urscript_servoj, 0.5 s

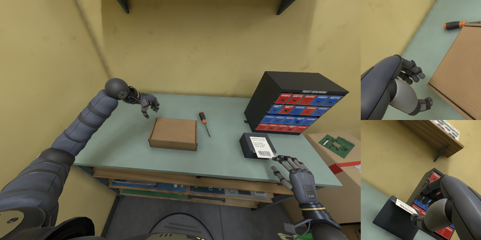R joints -47 25 25 126 -15 18 50, 384 -349 101, 85 15 -50, 49 9 87, 28, tips 15 26 124, 21 69 125, 4 70 125, -13 71 122, -27 73 109. L joints 45 42 -30 112 52 -85 14, 557 208 167, 6 2 -100, -89 45 -4, 41, tips 15 -19 124, 21 -75 125, 4 -76 125, -12 -77 121, -28 -79 109. Torso joints 714. Base. Head 7 46. Camera 129 10 577, 69 8 -72, 12 -99 0
servoj([-0.8272, 0.4288, 0.4373, 2.1957, -0.2688, 0.3205, 0.8807]) # right
rq_move(180) # right
set_thumb([0.015, 0.026, 0.124]) # right
set_index([0.021, 0.069, 0.125]) # right
set_middle([0.004, 0.070, 0.125]) # right
set_ring([-0.013, 0.071, 0.122]) # right
set_little([-0.027, 0.073, 0.109]) # right
servoj([0.7818, 0.7354, -0.5272, 1.9520, 0.9074, -1.4863, 0.2390]) # left
rq_move(145) # left
set_thumb([0.015, -0.019, 0.124]) # left
set_index([0.021, -0.075, 0.125]) # left
set_middle([0.004, -0.076, 0.125]) # left
set_ring([-0.012, -0.077, 0.121]) # left
set_little([-0.028, -0.079, 0.109]) # left
set_torso([0.714])
set_base([0.000, 0.000, 0.0000])
set_head([0.1197, 0.7999])

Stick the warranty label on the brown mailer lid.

servoj([-0.7664, 0.3806, 0.4163, 2.1157, -0.3176, 0.4028, 0.8812]) # right
rq_move(169) # right
set_thumb([0.015, 0.023, 0.125]) # right
set_index([0.021, 0.071, 0.125]) # right
set_middle([0.004, 0.071, 0.126]) # right
servoj([0.8067, 0.6487, -0.5829, 2.0443, 0.6660, -1.7126, 0.6661]) # left
rq_move(137) # left
set_thumb([0.015, -0.017, 0.124]) # left
set_index([0.021, -0.076, 0.125]) # left
set_middle([0.004, -0.076, 0.126]) # left
set_torso([0.713])
set_base([0.000, 0.000, 0.0005])
